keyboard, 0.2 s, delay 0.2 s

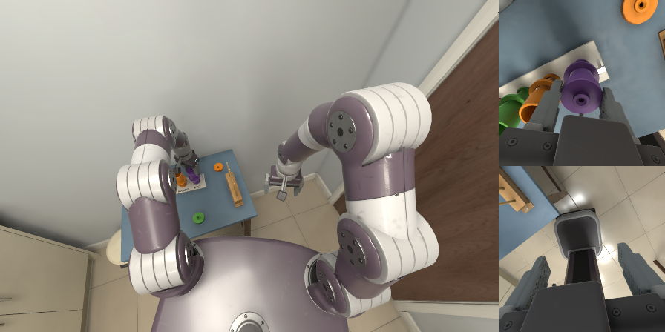R 113 628 321, 0 100 0, 100 0 -9, 94. L -284 804 523, 0 100 1, 93 0 -36, 52. Base. Camera 919, 0 83 56, 100 0 0

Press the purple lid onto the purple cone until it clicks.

R> w1 L> r5 w1 z10
